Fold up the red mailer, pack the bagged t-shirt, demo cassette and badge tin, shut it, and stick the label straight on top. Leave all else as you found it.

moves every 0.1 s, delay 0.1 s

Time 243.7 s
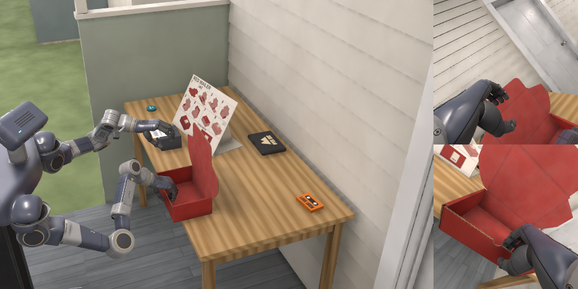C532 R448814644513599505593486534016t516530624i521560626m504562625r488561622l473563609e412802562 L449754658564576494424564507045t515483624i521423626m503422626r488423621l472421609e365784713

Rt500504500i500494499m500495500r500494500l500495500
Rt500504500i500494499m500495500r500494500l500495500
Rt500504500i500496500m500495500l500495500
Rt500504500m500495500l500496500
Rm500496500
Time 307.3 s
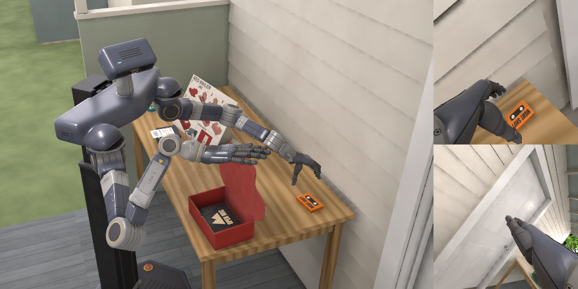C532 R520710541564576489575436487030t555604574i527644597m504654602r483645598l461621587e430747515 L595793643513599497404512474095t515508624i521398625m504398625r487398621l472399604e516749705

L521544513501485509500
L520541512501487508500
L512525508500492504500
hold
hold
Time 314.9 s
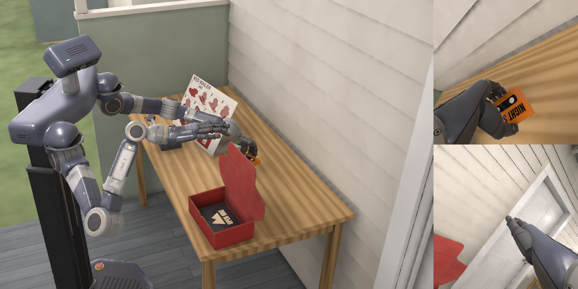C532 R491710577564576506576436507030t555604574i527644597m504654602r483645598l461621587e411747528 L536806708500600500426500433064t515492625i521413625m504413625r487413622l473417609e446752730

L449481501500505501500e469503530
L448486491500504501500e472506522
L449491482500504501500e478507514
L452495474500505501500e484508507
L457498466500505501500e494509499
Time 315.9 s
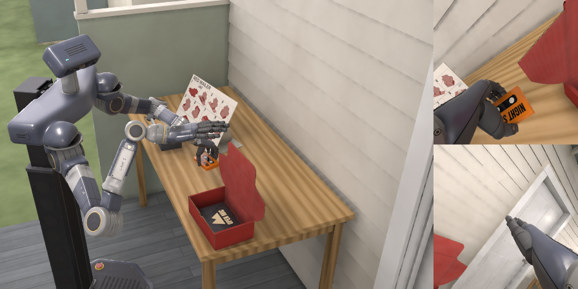C532 R491710577564576506576436507030t555604574i527644597m504654602r483645598l461621587e411747528 L489797685500600501416501447064t515492625i521413625m504413625r487413622l473417609e432759740

L490503446500503500500e530505461
L495502446500503501500e529503456
L501501446499503501500e526500454
L505501447499503500500e523497453
L510499447500503500500e521494452
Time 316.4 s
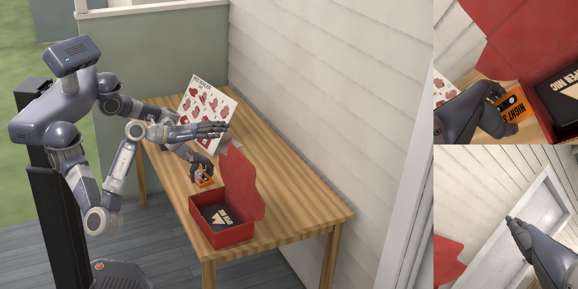C532 R491710577564576506576436507030t555604574i527644597m504654602r483645598l461621587e411747528 L485799655499600500413500451064t515492625i521413625m504413625r487413622l473417609e448761717

L513498448500503500500e518491451
L517497449499502499500e514488453
L519496450499502499500e511486453
L522495452e508484453
L525494453499502499500e504483454
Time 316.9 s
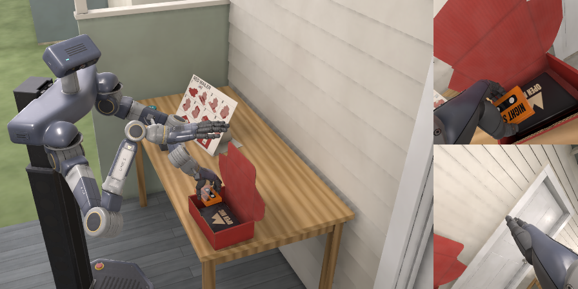C532 R491710577564576506576436507030t555604574i527644597m504654602r483645598l461621587e411747528 L493798626499600501411500455064t515492625i521413625m504413625r487413622l473417609e456756690

L527493455499502499500e501480452
L526493459
L516495476499501499500
L505497494
hold
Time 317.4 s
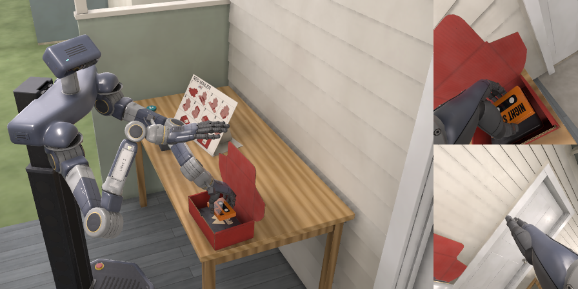C532 R491710576564576506576436507030t555604574i527644597m504654602r483645598l461621587e411747528 L505796603499600501410499457064t515492625i521413625m504413625r487413622l473417609e456746666

hold
hold
hold
L500500501
L501500501
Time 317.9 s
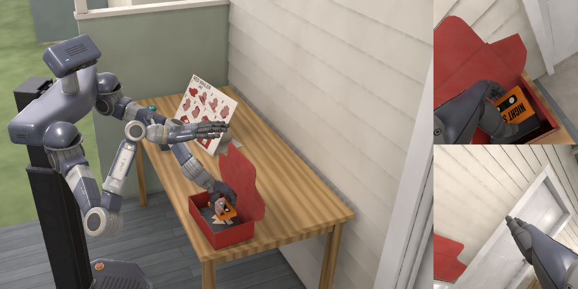C532 R491710577564576506576436507030t555604574i527644597m504654602r483645598l461621587e411747528 L506796603500600500409500457064t515492625i521413625m504413625r487413622l473417609e456747667

hold
hold
hold
L510514508
L520529514
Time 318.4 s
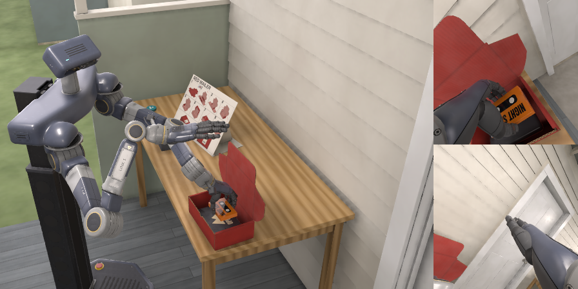C532 R491710577564576506576436507030t555604574i527644597m504654602r483645598l461621587e411747528 L506796603500600500409500457064t515492625i521413625m504413625r487413622l473417609e456747667

L516534513
L506531506
L500529502
L499525501
L499519501
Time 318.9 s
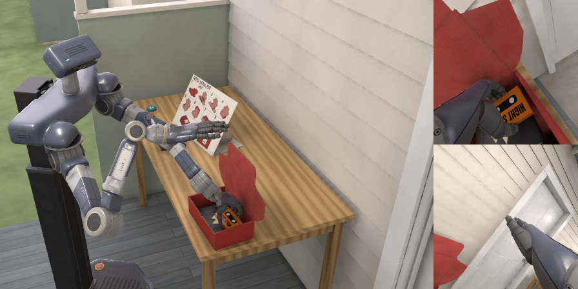C532 R491710577564576506576436507030t555604574i527644597m504654602r483645598l461621587e411747528 L513814607500600500409500457064t515492625i521413625m504413625r487413622l473417609e454753667

L499513502
L499506502
hold
hold
hold
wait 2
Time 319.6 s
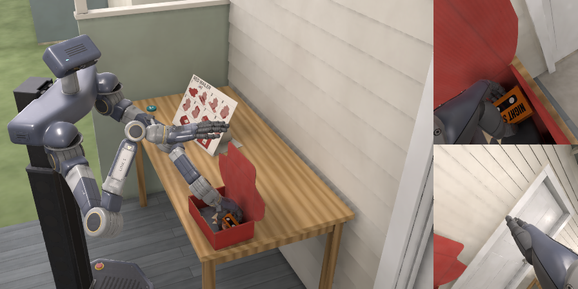C532 R491710577564576506576436507030t555604574i527644597m504654602r483645598l461621587e411747528 L513819607500600500409500458064t515492625i521413625m504413625r487413622l473417609e452755666

L498498501
Le502496498
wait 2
L499499501
Lt499478498i499512500m500507500r501503500
Lt500499500i500501500m500501500r500501500
Lt500501500i500498500m500499500r500498500l500498500
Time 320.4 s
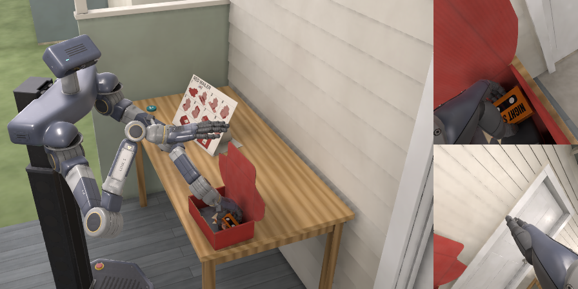C532 R491710577564576506576436507030t555604574i527644597m504654602r483645598l461621587e411747528 L513819607500600500409500457064t515492625i521413625m504413625r487413622l473417609e453754666

Lt500502500i500497500m500497500r500497500l500497500
Lt500502500i500496500m500496500r500496500l500497500
Lt500509499i500493500m500492500r500492500l501493499
Lt500510499i500491500m500491500r500491500l500491498
Lt500506500i500496500m500496500r500496500
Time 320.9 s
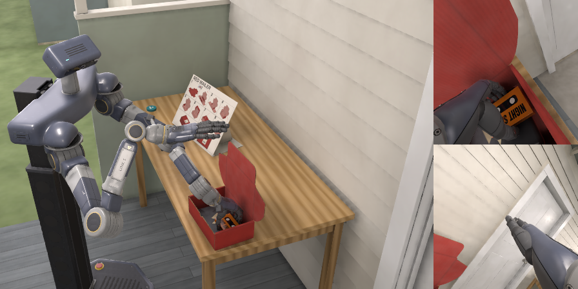C532 R491710577564576506576436507030t555604574i527644597m504654602r483645598l461621587e411747528 L513819607500600500409500457079t515500624i521406626m504406626r487406622l473410608e453754666

Lt500501501i500501500m500501500
Lt500498501r500502500
Lt500498500l500499500
hold
L499495501l500498499
L499488501
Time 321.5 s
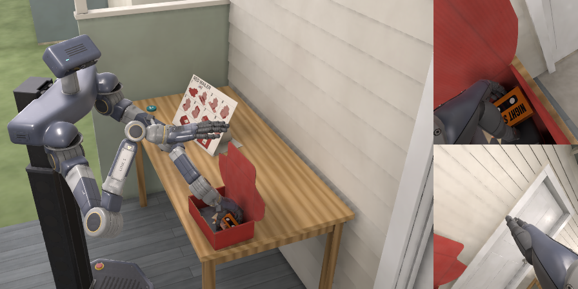C532 R491710577564576506576436507030t555604574i527644597m504654602r483645598l461621587e411747528 L513819607500600500409500457082t515502624i521405626m504405626r487404622l472405607e453754666

L499478501
L499469502
L495463499
L486461495l499497499
L485470495
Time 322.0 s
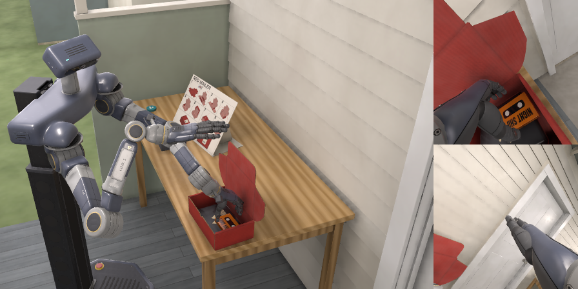C532 R491710577564576506576436507030t555604574i527644597m504654602r483645598l461621587e411747528 L512808607500600500410500457082t515502624i521405626m504405626r487404622l473406607e455750668

L492486498
L497496500
hold
hold
L494482515500506497500e508496524
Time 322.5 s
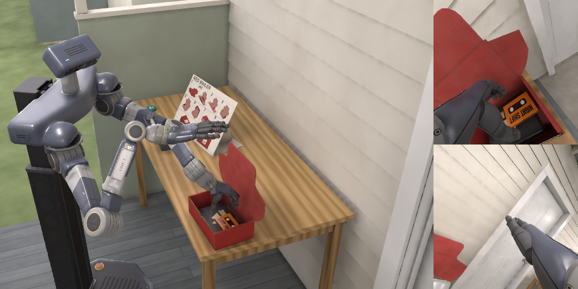C532 R491710577564576506576436507030t555604574i527644597m504654602r483645598l461621587e411747528 L508798605500600500410500457082t515502624i521405626m504405626r487404622l472403606e456748668

L488463528500513495500e513494547
L486456535500515494500e510494552
L485456536500514494500e506493549
L485455535500514494500e503490547
L486455534500515494500e500488547
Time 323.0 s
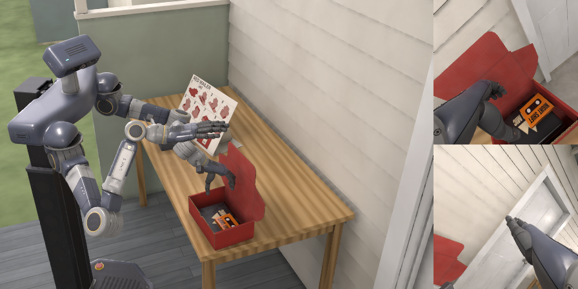C532 R491710577564576506576435507030t555604574i527644597m504654602r483645598l461621587e411747528 L504783616508600499404507474082t515502624i521405626m504405626r487404622l472403606e461746689

L486455534500515494500
L485455534499515494500
L485455535499515494500
L486455535500515494500e487486543
L486456534500515494500e484487541
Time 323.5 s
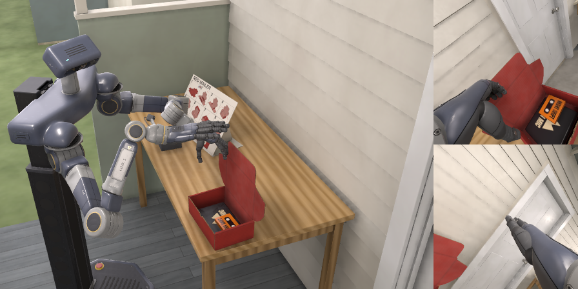C532 R491710577564576506576435507030t555604574i527644597m504654602r483645598l461621587e411747528 L496756636520598493402521504082t515502624i521405626m504405626r487404622l472403606e458740715

L485456534500515494500e480492541
L485455534499515493500e478496536
L486455534499514493500e477497534
L486456534500514494500
L486456533500515494500
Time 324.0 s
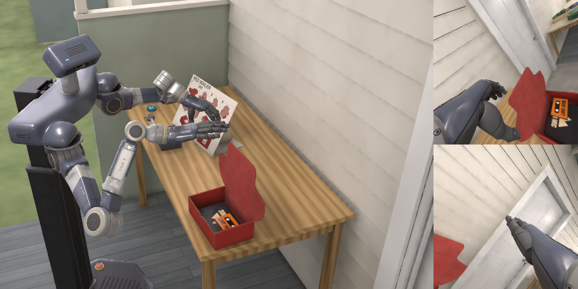C532 R491710577564576506576436507030t555604574i527644597m504654602r483645598l461621587e411747528 L490734653529595486410532529082t515502624i521405626m504405626r487404622l472403606e447735736

L486456533499515494500
L487458532499514494500
L492473520500509496500
L497490507500503499500
hold
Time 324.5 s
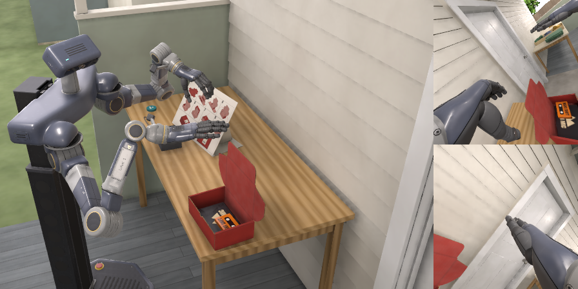C532 R491710577564576506576435507030t555604574i527644597m504654602r483645598l461621587e411747528 L483710671536590476426543551082t515502624i521405626m504405626r487404622l472403606e438735745

hold
hold
hold
hold
L498500499
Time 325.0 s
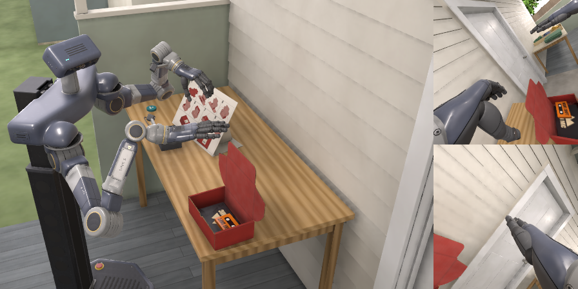C532 R491710577564576506576436507030t555604574i527644597m504654602r483645598l461621587e411747528 L483709671535591476426542552082t515502624i521405626m504405626r487404622l472403606e438734745

hold
hold
L499500500
hold
B499503504
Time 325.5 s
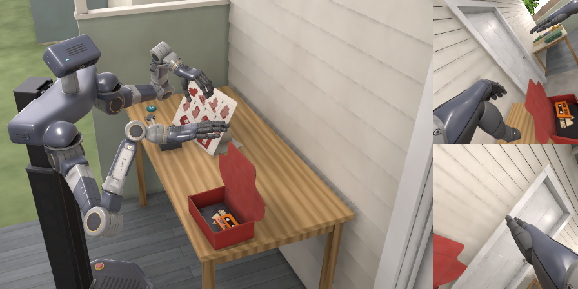C532 R491710577564576506576436507030t555604574i527644597m504654602r483645598l461621587e411747528 L483710670535591476425542552082t515502624i521405626m504405626r487404622l472403606e439735745

B495513516
B490526533
B485537548
B482544557
B482545559
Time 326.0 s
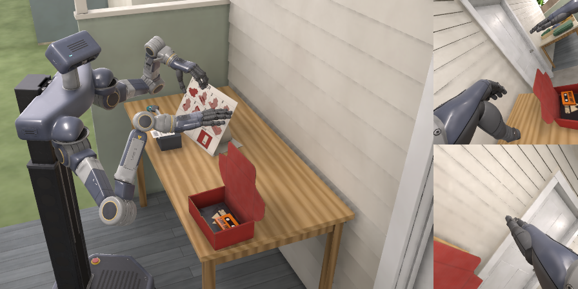C532 R495710605563576514575436516030t555604574i527644597m504654602r482645598l461621587e419747544 L476710697537591481420542543082t515502624i521405626m504405626r487404622l472403606e426735763

B484540552
B488529539
B494516522
hold
hold
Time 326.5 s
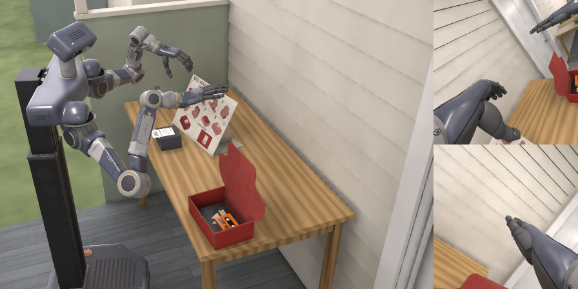C532 R493710644561576522571435527030t555604574i527644597m504654602r483645598l461621587e430748574 L461710732540590486415543530082t515502624i521405626m504405626r487404622l472403606e400734792

hold
hold
hold
hold
hold
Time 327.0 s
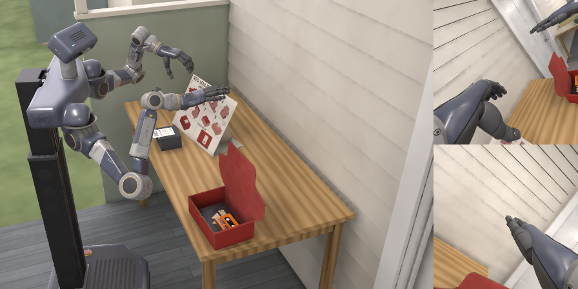C532 R494710643560576523572436527030t555604574i527644597m504654602r482645598l461621587e430747574 L462710731540591486415542530082t515502624i521405626m504405626r487404622l472403606e400735791

hold
hold
hold
L491513519499494501500t500501500i500499500m500499500r500499500l500499500
L485526537498487503500
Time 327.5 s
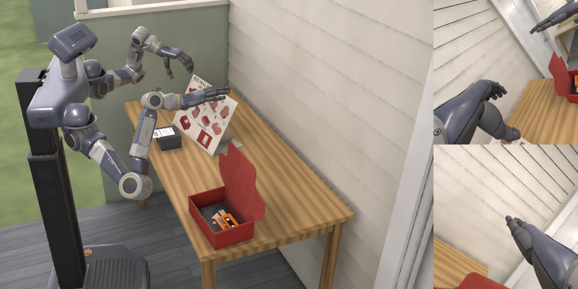C532 R494710642560576523572436527030t555604574i527644597m504654602r482645598l461621587e430747574 L463710730540591486415542531082t515502624i521405626m504405626r487404622l472403606e400735791

L482530543498485504500
L483530542498485504500
L484530542498485504500e464529499
L484530541498485504500e463528496
L484530541498485504500e466528492
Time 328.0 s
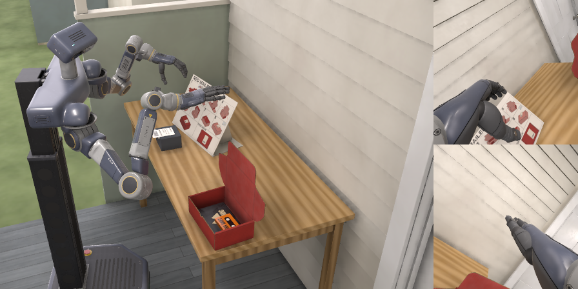C532 R494710642560576523572436527030t555604574i527644597m504654602r482645598l461621587e430747574 L454728756536593493407537502084t515503624i521404626m504404626r487403622l472404607e381751793

L484530541498485504500e469527489
L484530542498485504500
L484530542499485504500
L484529542499485504500
L484529542498485504500
